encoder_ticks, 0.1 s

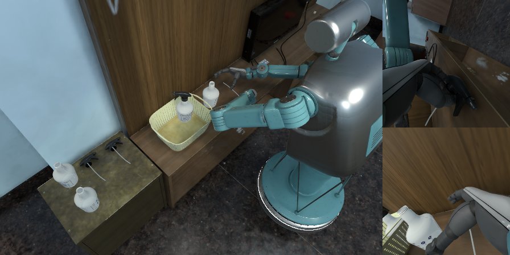R joints 47 16 -45 70 97 -14 10, 650 10 89, 7 95 -32, 100 -9 -4, 96, tips 15 -19 119, 21 113 120, 4 113 121. L joints 74 21 -101 93 11 -31 11, 523 -40 8, 50 -3 -86, -2 100 -5, 31, tips 16 -23 124, 21 -69 125, 4 -68 125. Torso joints 69. Base. Camera -46 901 1225, 42 -39 -82, -67 -74 1
2588,2233,1538,2842,3149,1885,2156,96,15,-19,119,21,113,120,4,113,121,2889,2286,901,3103,2169,1696,2176,31,16,-23,124,21,-69,125,4,-68,125,69,0,0,2048

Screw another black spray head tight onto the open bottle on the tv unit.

2588,2233,1538,2842,3149,1885,2157,96,15,-19,119,21,113,121,4,113,121,2898,2292,901,3123,2177,1683,2175,30,16,-24,124,21,-65,125,4,-69,125,69,0,0,2048
